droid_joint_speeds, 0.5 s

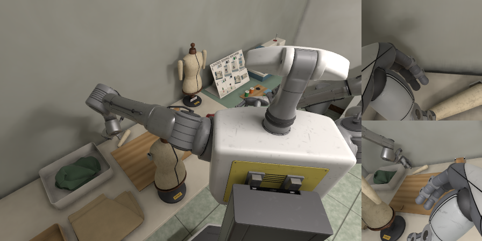R joints 81 58 -109 114 -4 25 138, 437 -2 376, -69 47 -55, 60 80 -8, 47, tips 13 19 134, 25 83 135, 7 82 135, -11 43 71. L joints 55 79 -117 63 -133 15 -38, 485 749 90, 32 -14 -94, -19 -98 8, 42, tips 14 -22 134, 26 -80 135, 7 -80 135, -11 -43 72. Torso joints 915. Base. Camera -337 182 1063, 72 12 -69, 13 -99 -3

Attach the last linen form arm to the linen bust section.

[-0.02, 0.38, -0.10, -0.15, -0.05, 0.35, -0.12, 0.54, 0.000, 0.000, 0.000, 0.000, 0.000, 0.000, 0.000, 0.000, 0.000, 0.000, 0.000, 0.000, -0.04, -0.08, -0.01, -0.11, 0.02, -0.04, 0.02, 0.60, 0.000, 0.000, 0.000, 0.000, 0.000, 0.000, 0.000, 0.000, 0.000, 0.000, 0.000, 0.000, 0.000, 0.000, 0.000, 0.000]
